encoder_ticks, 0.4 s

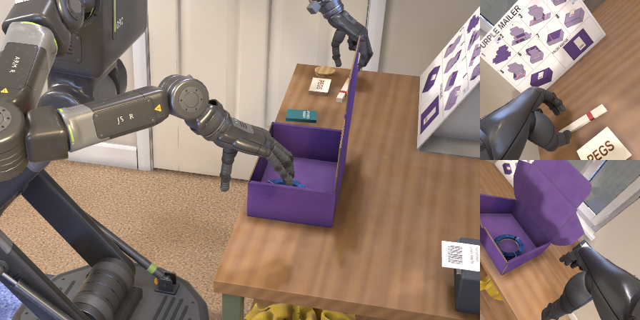R joints 21 73 -26 127 57 -52 23, 427 -269 913, 12 6 -99, 90 42 14, 95, tips 15 -8 124, 21 102 126, 4 102 126, -13 102 121, -28 100 105. L joints 29 69 -32 85 71 -48 1, 507 488 832, 0 -1 -100, -100 9 0, 37, tips 15 -21 124, 24 -72 126, 7 -72 125, -10 -40 66, -22 -39 59. Torso joints 289. Base. Camera 678 -1459 1662, -20 84 -50, 97 24 2
2286,2877,1753,3497,2692,1457,2312,95,15,-8,124,21,102,126,4,102,126,-13,102,121,-28,100,105,2383,2834,1685,3018,2858,1502,2062,37,15,-21,124,24,-72,126,7,-72,125,-10,-40,66,-22,-39,59,289,0,0,2048

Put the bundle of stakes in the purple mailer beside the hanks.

2286,2877,1753,3496,2692,1457,2311,95,15,-8,124,21,102,126,4,102,125,-12,102,121,-28,101,105,2374,2828,1683,3008,2852,1518,2056,37,15,-21,124,24,-72,126,7,-72,125,-10,-40,66,-21,-39,59,289,0,0,2048
